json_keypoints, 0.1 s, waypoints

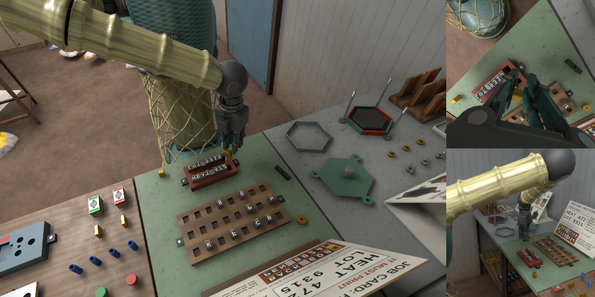R 598 119 969, 0 0 -100, 73 68 0, 19. Base. Camera 1083 15 1529, -64 9 -76, 22 97 -6
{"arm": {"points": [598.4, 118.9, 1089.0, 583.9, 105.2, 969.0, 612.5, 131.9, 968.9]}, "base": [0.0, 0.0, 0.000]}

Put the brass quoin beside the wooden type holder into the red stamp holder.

{"arm": {"points": [609.5, 125.5, 1057.4, 596.2, 121.8, 937.3, 623.6, 128.9, 937.4]}, "base": [0.0, 0.0, 0.001]}
